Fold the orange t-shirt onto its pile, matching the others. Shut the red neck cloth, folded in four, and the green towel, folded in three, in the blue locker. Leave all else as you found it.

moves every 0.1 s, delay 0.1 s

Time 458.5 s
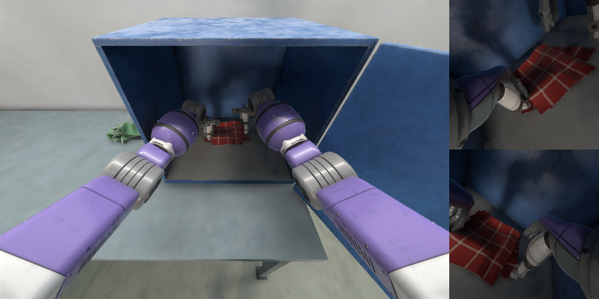C544 R524600395499599515493485599088t515495625i521598626m504598625r487599622e552564294 L484614388500600501484501401004t515462625i521444626m504443626r487442622e455564294 E500545

Lt500493499i500508498m500506500r500506500
L499505499t500494499m500506500r500506500
Lt500497499i499504499m500507499r500505500
L499505499t501487496i499508497m500504498
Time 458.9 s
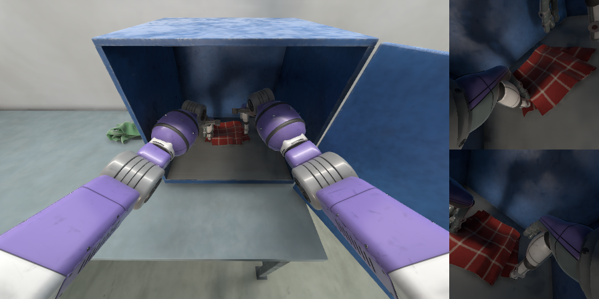C544 R524600395499599515493485599088t515495625i521598626m504598625r487599622e552564294 L484614389500600501484501401000t515461626i522447626m504447627r487450622e455564294 E500545

Lt503469487i498518492m501508495
Lt506455476i497526487m501512493
Lt507452471i497530484m501513492
L499504499t508453472
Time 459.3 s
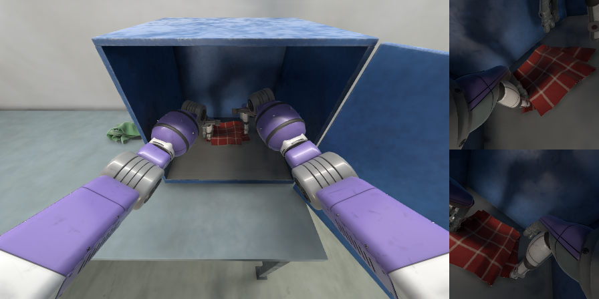C544 R524600395499599515493485599088t515495625i521598626m504598625r487599622e552564294 L484614388500600501484501401000t514459625i519447626m503450625r487453622e455564294 E500545

Lm503510494
Lm500511493
hold
L499503500499500501500
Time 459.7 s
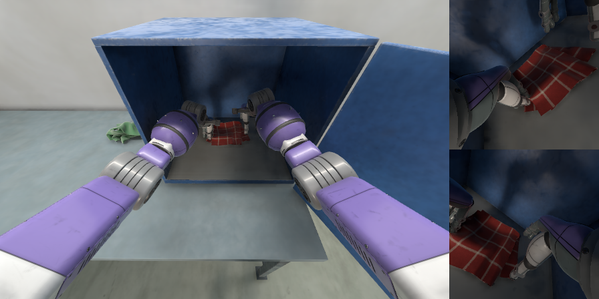C544 R524600395499599515493485599088t515495625i521598626m504598625r487599622e552564294 L484614388501600501484501401000t517457625i522446627m503454623r487453622e455564293 E500545

hold
hold
hold
L500497499500499500500
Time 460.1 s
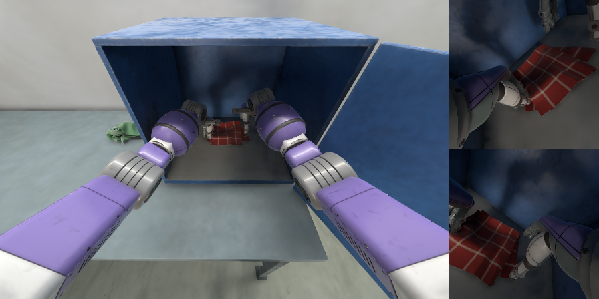C544 R524600395499599515493485599088t515495625i521598626m504598625r487599622e552564294 L484614388500600501483501401000t516457625i522446627m504454623r487453622e455564294 E500545

L500494499501499500500
L501487499502498500500
L501482499503497500500
L502479500504496500500
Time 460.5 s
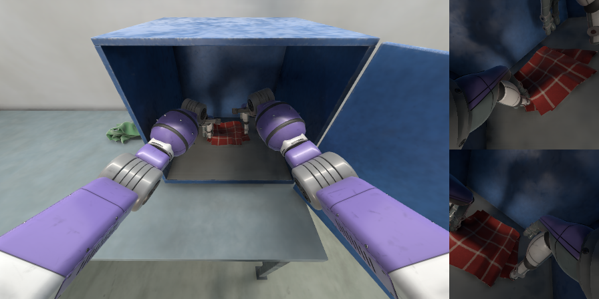C544 R524600395499599514493486599088t515495625i521598626m504598625r487599622e552564294 L484611388500600502485502401000t516456625i522446627m504454623r487453622e454565293 E500545

L503480501504496499500
L505481502504496499500
L505481503504496500500
L505484503503497500500
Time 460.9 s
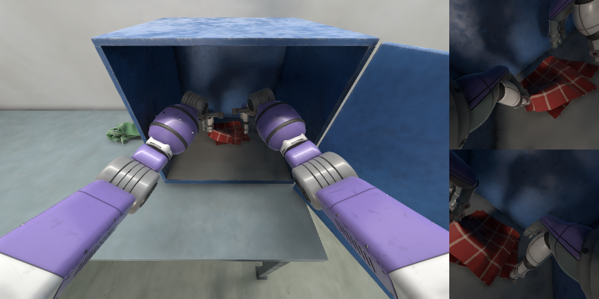C544 R524600395499599515493485599088t515495625i521598626m504598625r487599622e552564294 L485603389501600508491508401000t516456625i522446627m504454623r487453622e452566292 E500545

L504488502502497500500
L502494501
hold
hold
